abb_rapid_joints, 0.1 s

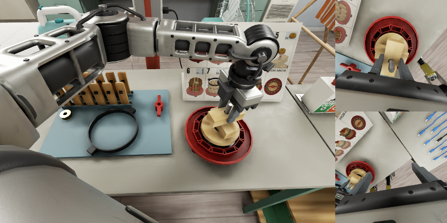R joints 108 35 -104 62 -76 94 -155, 561 -273 301, 0 0 -100, 0 -100 0, 110. L joints 81 13 -88 85 -99 89 25, 449 4 150, 0 0 -100, -73 -68 0, 40. Torso joints 460. Base. Head 26 52. Camera 108 33 527, 56 27 -78, 43 -90 0
T_ROB_R: MoveAbsJ [107.6,35.3,-103.7,61.9,-75.8,93.8,-154.7], vmax, fine, tool0;
T_ROB_R: g_MoveTo 110.0;
T_ROB_L: MoveAbsJ [80.9,13.4,-88.5,85.4,-98.8,88.6,24.9], vmax, fine, tool0;
T_ROB_L: g_MoveTo 39.6;
Set_torso [460.1];
Set_base [0.0,0.0,0.0];
Set_head [25.7,51.6];

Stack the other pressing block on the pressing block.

T_ROB_L: g_MoveTo 51.6;
Set_base [0.1,-0.1,0.0];
